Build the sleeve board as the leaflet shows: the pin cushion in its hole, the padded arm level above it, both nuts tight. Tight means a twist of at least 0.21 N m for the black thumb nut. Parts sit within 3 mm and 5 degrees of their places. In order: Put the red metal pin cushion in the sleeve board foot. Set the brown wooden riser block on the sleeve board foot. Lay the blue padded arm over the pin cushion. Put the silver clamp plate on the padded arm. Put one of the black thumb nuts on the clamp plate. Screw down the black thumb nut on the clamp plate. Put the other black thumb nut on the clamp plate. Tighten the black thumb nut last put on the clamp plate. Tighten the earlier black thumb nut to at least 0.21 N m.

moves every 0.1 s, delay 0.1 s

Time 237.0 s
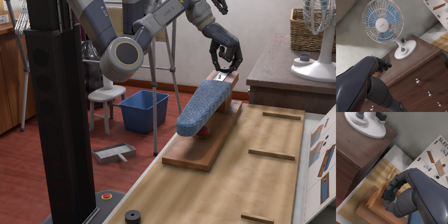C523 R543583531500600501593500464022t515528624i524564625m506565625r490542557l478542551e472564484 L538559618532594488412534533096t515512623i521394624m504394625r487393622l472396602e469580602

R499498500499532501500t501509498m500495498e520490524
R498498500499512500500t501507499i499495499m500496499
R498498499
hold
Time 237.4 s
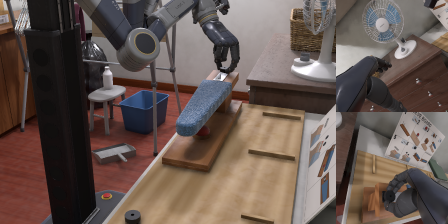C523 R543583532500600500564500423022t515528624i524564625m506565625r490542556l478542551e480561495 L538559618532594488412534533096t515512623i521394624m504394625r487393622l472396602e469580602

Rt501506499i499496499m500496499
R498499499500499500500t500502500i500499500m500499500
R498499499500495500500t500499500i500501500m500501500
R498500499500477500500t500498500i500502500m500502500
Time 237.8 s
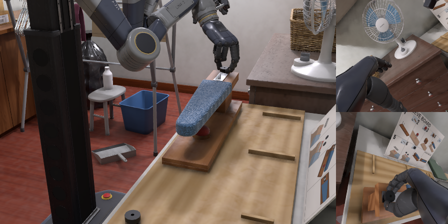C523 R543583531500600500565500424023t515527625i524564626m506566626r490542556l478542551e480561494 L538559618532594488412534533096t515512623i521394624m504394625r487393622l472396602e469580602

R499500499500456500500t500497500i500503500m500504500e478508467
R498500499500446500500t499497500i500504500m500504500
R498500500500444500500
R498500501500444500500i500503500r500500503l501498502e478498467
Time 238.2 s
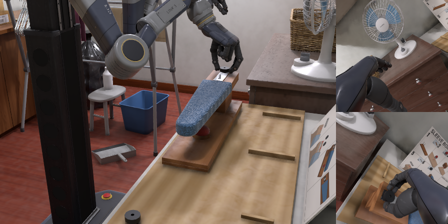C523 R543583531500600500595500468030t515524625i524568626m506570626r490542556l478542551e472563483 L538559618532594488412534533096t515512623i521394624m504394625r487393622l472396602e469580602

R499499501501444500500r500499504l500499503
R499499500501444500500r500498507l501498506
R499499499501444500500
R499499499501444500500r500500503l500500503
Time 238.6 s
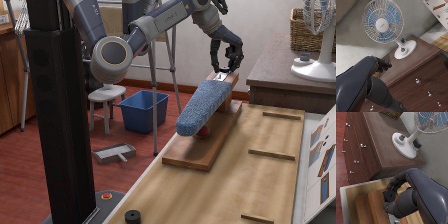C523 R542583531500600499582501558033t515523625i524570626m506571626r490541562l478540556e467558468 L538559618532594488412534533096t515512623i521394624m504394625r487393622l472396602e469580602

R499499500501444501500m500499499r500500502l500500502
R499499502501444501500r500500502
R500499501501445500500
R499499501501445500500r500500502l501500501
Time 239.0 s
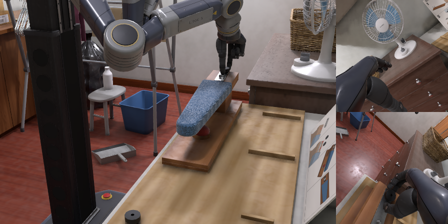C523 R542583531499600499522501598033t515523625i524570626m506570625r490541564l478540558e477550467 L538559618532594488412534533096t515512623i521394624m504394625r487393622l472396602e469580602

R499499500501444500500
R499499500500444500500
R500498500500449500500e534467539
R499498500500468500500
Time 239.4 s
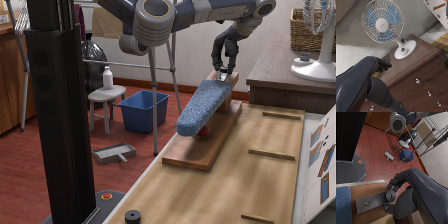C523 R543583531500600500442500582033t515523625i524570626m506570625r490541566l479539559e493537479 L538559618532594488412534533096t515512623i521394624m504394625r487393622l472396602e468580602

R499499500500488500500
hold
hold
hold
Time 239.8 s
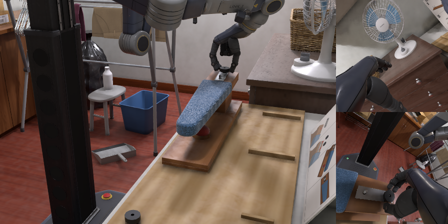C523 R543583532500600500421500562033t515523625i524570626m506570625r490541566l479539559e498532486 L538559618532594488412534533096t515512623i521394624m504394625r487393622l472396602e468580602

hold
Rt500506499i499493499m500496500
R498500500500501500500
Rt500505500i500493500m500496501
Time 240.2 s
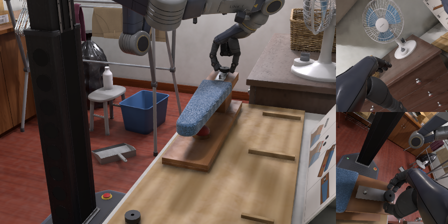C523 R543583532500600500422500562027t515525624i524567626m506568625r490541566l479539559e498532486 L538559618532594488412534533096t515512623i521394624m504394625r487393622l472396602e468580602

R498499499500501500500t501499500i501500500m500496500
Rt501499500i500501500m500495500
R499500500500504500500m500494500
R499500499500523500500t501506499i499496499m500499499r500500499
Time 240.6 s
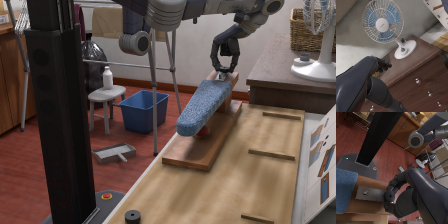C523 R543583532500600500423500563026t515524624i524566626m506564626r490541566l479539559e498532485 L538559618532594488412534533096t515512623i521394624m504394625r487393622l472396602e468580602

R499500499500544499500t501509498i499494499m500499498r500500497l500500498e473524464
R498500498500554499500i500495499
R498499499500556500500m500496499r500500497l500500497
R499499499501556500500t501507499i499495499m500495499r500500497e460529474
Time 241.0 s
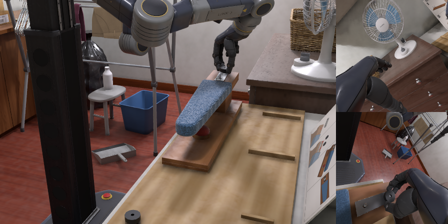C523 R543583531500600499466501594023t514527624i524564625m506566625r490541564l479540558e488541474 L538559618532594488412534533096t515512623i521394624m504394625r487393622l472396602e468580602

R499499500500556499500t502508499m500493498l501501498
R499499500500555499500t502509498i499494498r500500497l501501498
R499499499500554499500t502510498m500493497l501501498
R499499499500553499500r500501497l500500498
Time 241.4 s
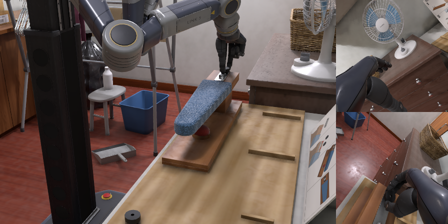C523 R543583532499600500546501589022t514527624i524564625m506565626r490541561l479540555e472552466 L538559618532594488412534533096t515512623i521394624m504394625r487393622l472396602e469580602

R499499500500553499500l500500498
R499499500500554499500r500501497l500500498
R498499500500555500500
R498499500499555500500e519504530
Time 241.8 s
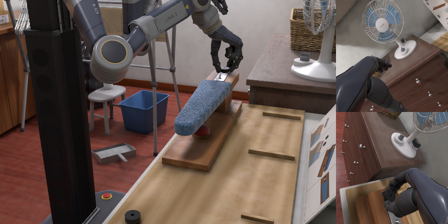C523 R543583531500600501598500519022t514528624i524564625m507566625r490542557l479541552e467563475 L538559618532594488412534533096t515512623i521394624m504394625r487393622l472396602e469580602

R499499500499555500500r500501499l500501499
R499498499499556500500
R498498499499555500500e531490540
R498498500498537500500
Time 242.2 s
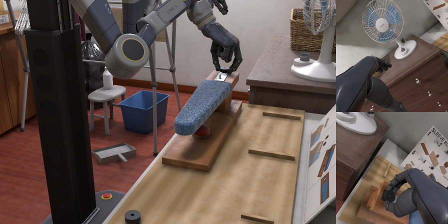C523 R543583531500600502586501449022t514528624i524564625m507566625r490542556l478541551e476562486 L538559618532594488412534533096t515512623i521394624m504394625r487393622l472396602e469580602

R498498500498515500500
Rt502508498i498495499
Rt502507498i499496499m499494498
Rt501506498m499495498
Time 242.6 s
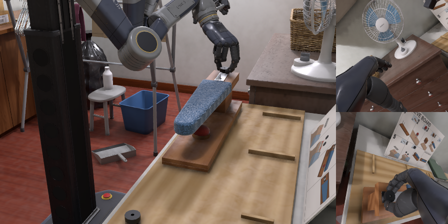C523 R543583531500600500564500423022t515528624i524564625m507566625r490542556l478542551e481560494 L538559618532594488412534533096t515512623i521394624m504394625r487393622l472396602e469580602

Rt500503499i500498499m500498499
R498499500500498500500t499500500i500500499m501501500
R498499500500480500500t499498500i500502500m501502500
R499499500501459500500t499497500i500503500m500503500
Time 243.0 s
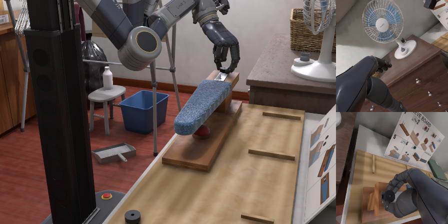C523 R543583531500600500565500424024t515527624i524565625m507566626r490542556l478542551e481560493 L538559618532594488412534533096t515512623i521394624m504394625r487393622l472396602e469580602

R498499499501448500500t499496500i500503500m500504500e472507461
R498500499500445500500m500503500
R499500499500444500500t500499500i500502500r500499502l500499501
R499500500501444500500i500502500e483493467
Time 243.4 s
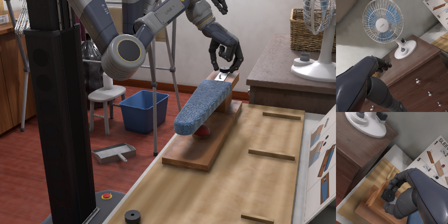C523 R542583531499600500599501484031t514523624i524568625m507570626r490542556l478542551e471562479 L538559618532594488412534533096t515512623i521394624m504394625r487393622l472396602e468580602

R499499500501445500500r500499506l501498505
R499499500501446500500i499501500m499500500r500500504l500500504
R500499500501447500500r500499503l500499503
R500499499501447500500r500500502l500500502
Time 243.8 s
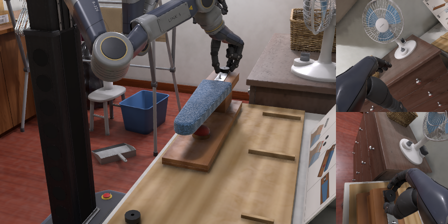C523 R542583531499600499579501562032t514523624i524570625m507571625r490541561l479540555e468557467 L538559618532594488412534533096t515512623i521394624m504394625r487393622l472396602e468580602

R500499500501446500500
R499499500501445501500r500500502l501500502
R499499500501445501500r500500502
R500499501501445500500r500500502l500500502
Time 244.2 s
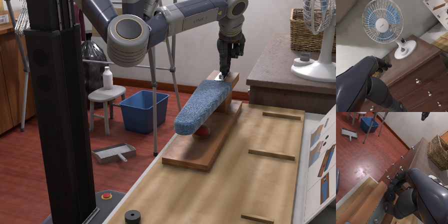C523 R542583531500600499510501600032t514523624i523570625m506571625r490541563l478540557e479547467 L538559618532594488412534533096t515512623i521394624m504394625r487393622l472396602e468580602

R500499501501444500500r500500502
R499499500500444500500e538466541
R499498500500459500500r500499501
R499498500500482500500
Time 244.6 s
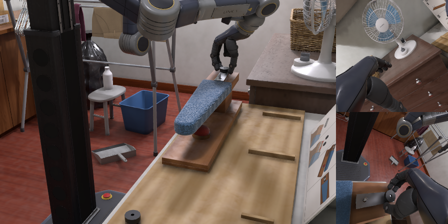C523 R542583531500600500433500574032t514523624i523570625m506571626r490541566l478540559e496534481 L538559618532594488412534533096t515512623i521394624m504394625r487393622l472396602e468580602

hold
hold
hold
hold
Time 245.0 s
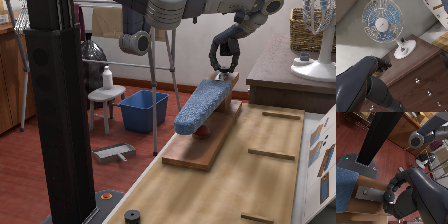C523 R542583531500600500422500562032t514523624i523570625m506571626r490540566l478540559e498531485 L538559618532594488412534533096t515512623i521394624m504394625r487393622l472396602e469580602

Rt501504500i500496500m500494499
hold
R499500500t500504500i500496500m500495500
R499499500500501500500t500499500i500496500m500496500
